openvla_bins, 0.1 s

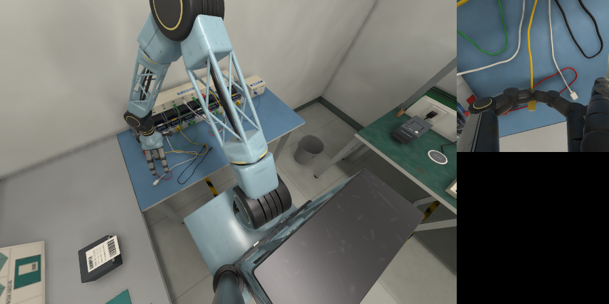R -369 12 893, -1 59 80, 24 78 -58, 0, tips 0 -13 158, 30 118 163, 0 9 160, -30 116 163. Base. Camera 1631, 0 -53 -85

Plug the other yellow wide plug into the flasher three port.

133 113 130 128 139 150 0 128 128 128 128 128 128 128 128 128 128 128 128 128 128 128
